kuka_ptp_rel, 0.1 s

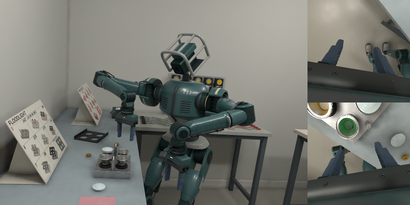R joints 106 39 -104 114 -80 81 73, 398 -129 143, 0 0 -100, 0 -100 0, 68. L joints 98 37 -109 79 -80 77 16, 545 229 87, 0 -1 -100, -39 -92 1, 66. Torso joints 353. Base. Camera 1359 592 574, -84 -50 -20, -53 85 9

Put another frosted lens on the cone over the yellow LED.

R: PTP_REL {A1 -0.01, A2 0.08, A3 -0.01, A4 0.03, A5 -0.01, A6 -0.02, A7 -0.05}
L: PTP_REL {A1 0.01, A2 -0.05, A3 0.00, A4 0.00, A5 -0.01, A6 0.02, A7 0.05}
SET_base({forward 2.0, left 3.1, turn_left -1.26})
